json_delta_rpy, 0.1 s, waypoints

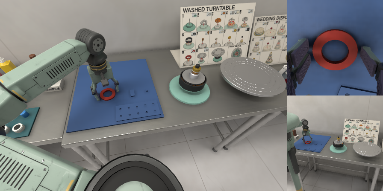R 660 83 25, 0 0 -100, 26 -96 0, 81. Base. Head -10 50. Camera 232 -13 486, 63 -11 -77, -17 -99 0

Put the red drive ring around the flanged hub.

{"arm": {"position": {"x": 0.0, "y": 0.0, "z": 0.3}, "rotation": {"roll": 0.0, "pitch": 0.2, "yaw": -0.2}, "grip": 0.52}, "base": {"forward": 0.1, "left": 0.2, "turn_left": 0.0}, "head": {"pan": 0.0, "tilt": -0.1}}
